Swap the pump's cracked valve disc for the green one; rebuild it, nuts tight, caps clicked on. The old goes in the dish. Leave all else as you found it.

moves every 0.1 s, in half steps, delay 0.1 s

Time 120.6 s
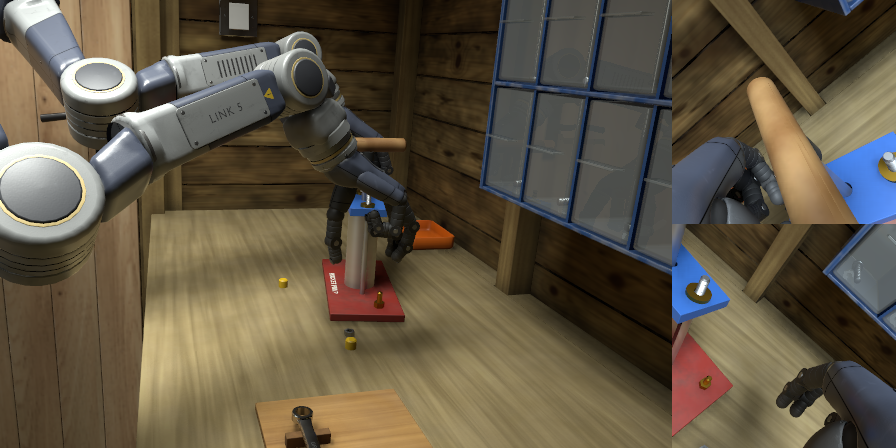C516 R512559431500600500594500534065t515507624i524586625m506587625r490540567l478539560e441533364 L514552492500600500403500476007t517469607i518438608m506456574r491460566l479461559e425517447

L515500480t500499500
L509500476t501498499
L505498476
L485498483t502496498
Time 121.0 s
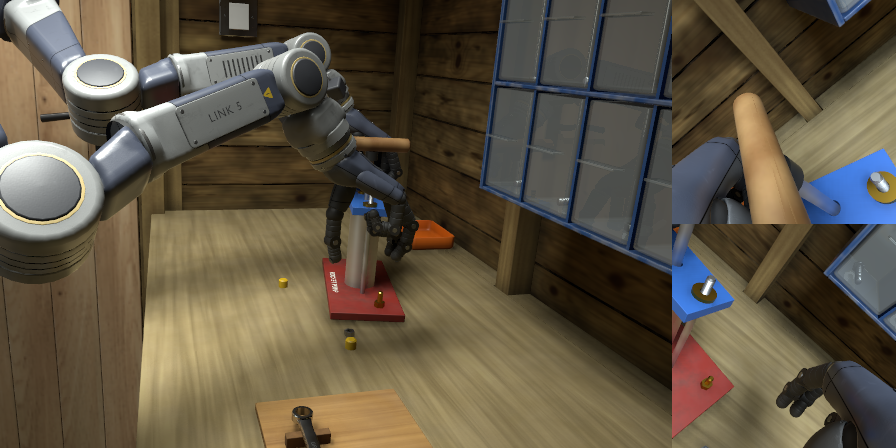C516 R512559432500600500594500534065t515507624i524586625m506587625r490540567l478539560e441532364 L516552487500600500403500477007t517470607i518438608m506456574r491460566l479461559e424517447

L464498501e481506483
L466498513t500499500
L481498521t500501500
L489500528i500502499
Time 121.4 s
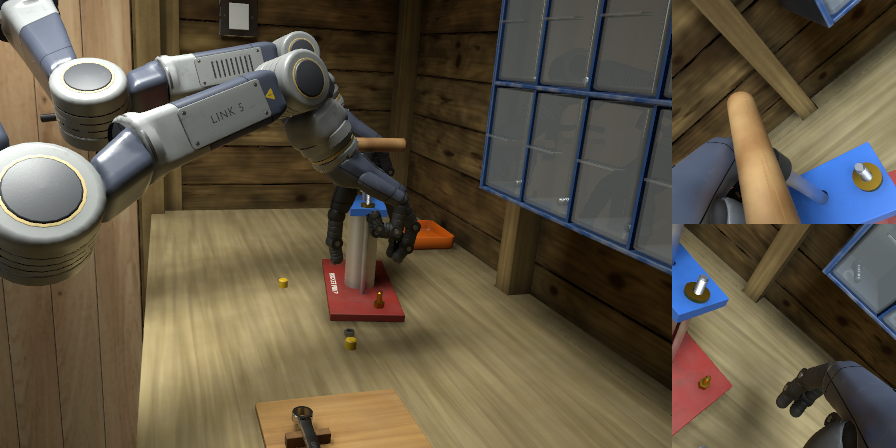C516 R512559431500600500594500534065t515507624i524586625m506587625r490540567l478539560e440532364 L512552487501600500403500478006t518467606i518435609m506456574r490460566l479461559e421518444

L493500536
L511500532i500503499
L525500525i499503499
L522498507i499501500
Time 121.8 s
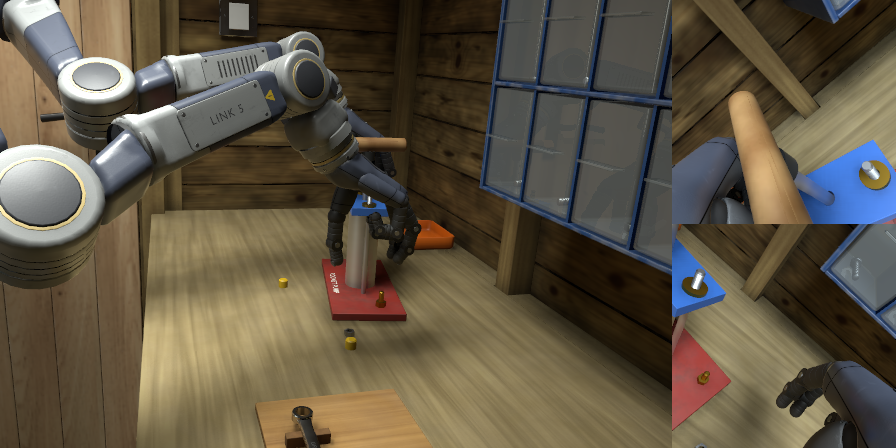C516 R512559431500600500594500534065t515507624i524586625m506587625r490540567l478539560e441532364 L514552491500600500403500477007t518469607i518438607m506456574r491460566l479461559e425517447

L515498484i499500500
L511498474
L507500472t500497499
L489500486t500497498
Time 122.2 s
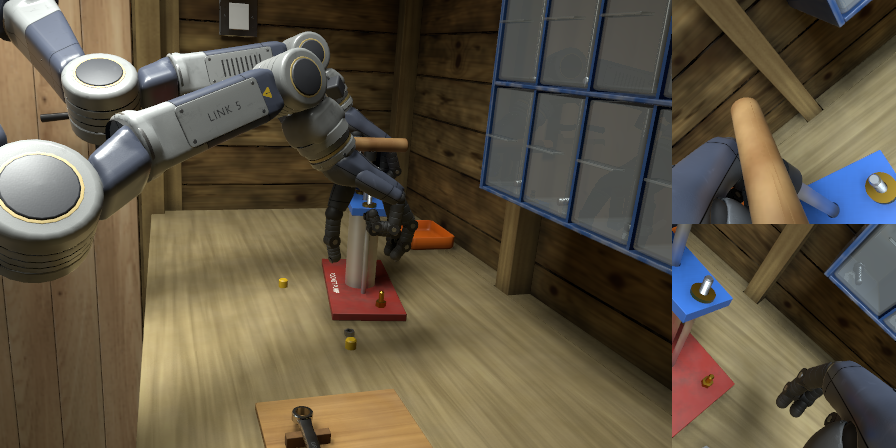C516 R512559432500600500594500534065t515507624i524586625m506587625r490540567l478539560e441532364 L516552487500600500403500477006t518469607i518438607m506456574r491460566l479461559e424517447

L464498503
L466498511e488506490
L481498519t500501500
L491498526t500501501i500501500
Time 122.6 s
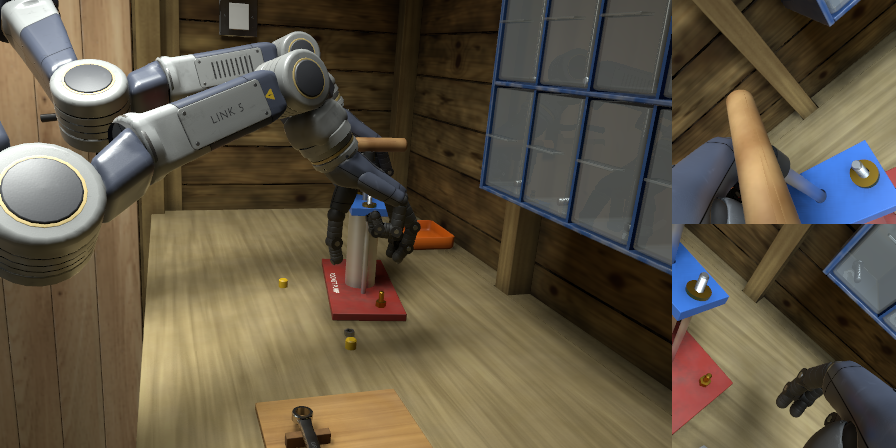C516 R512559431500600500594500534065t515507624i524586625m506587625r490540567l478539560e441533364 L512552487500600500403500478006t517468606i518436608m506456574r491460566l479461559e422519444

L491500538500500500500
L492500554500512500500
L494500568502522500500
L494500556500516500500
